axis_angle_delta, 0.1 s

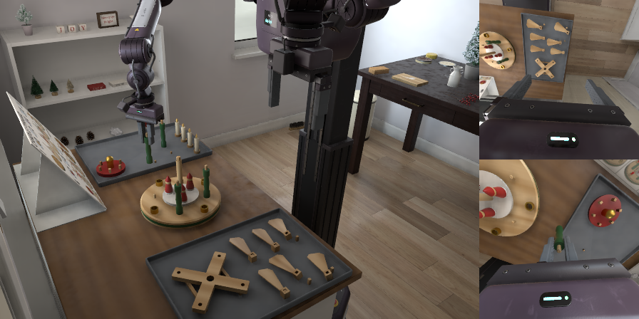R 468 -217 141, 0 0 -100, 55 -84 0, 19. L 414 398 454, 0 0 -100, 0 100 0, 110. Base. Camera 884 911 747, -49 -71 -50, -83 56 2

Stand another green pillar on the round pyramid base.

right position: 1.6 4.6 0.5; rotation: -0.04 0.06 -1.00 1.0; gripper: 0.0
left position: 0.0 0.0 0.0; rotation: -0.37 -0.93 0.07 0.1
